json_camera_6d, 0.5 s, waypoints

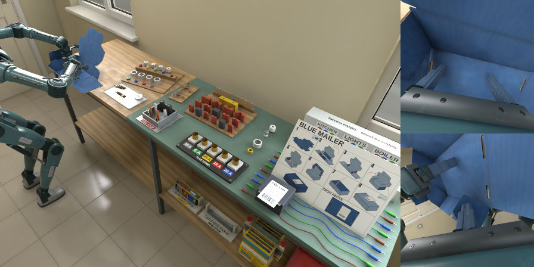R -860 -379 1797, -55 14 83, 46 87 16, 0. L -877 -457 1939, 12 64 76, 71 48 -51, 99. Base. Camera 1810, 1 -74 -67
{"right": {"position": [-0.860, -0.379, 1.797], "rotation": [0.697, -0.473, 0.539, 0.464, 0.871, 0.163], "gripper": 0.000}, "left": {"position": [-0.877, -0.457, 1.939], "rotation": [0.690, -0.603, 0.401, 0.714, 0.476, -0.512], "gripper": 0.099}, "base": [0.000, 0.000, 0.000]}

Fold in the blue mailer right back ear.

{"right": {"position": [-0.751, -0.368, 1.767], "rotation": [0.697, -0.470, 0.542, 0.413, 0.880, 0.233], "gripper": 0.000}, "left": {"position": [-0.878, -0.442, 1.954], "rotation": [0.691, -0.598, 0.406, 0.715, 0.481, -0.508], "gripper": 0.100}, "base": [0.000, 0.000, 0.000]}
